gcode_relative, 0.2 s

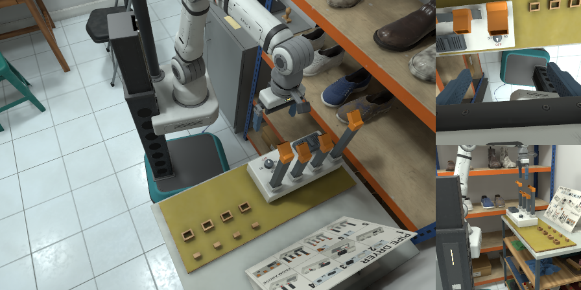R 227 -444 387, 0 -1 -100, -98 -21 0, 109. Base. Camera -71 -888 1044, 15 51 -84, 97 -26 2

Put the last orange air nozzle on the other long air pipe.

G91 G1 X-12.0 Y30.8 Z7.5 A0.0 B0.0 C0.0 S109.6
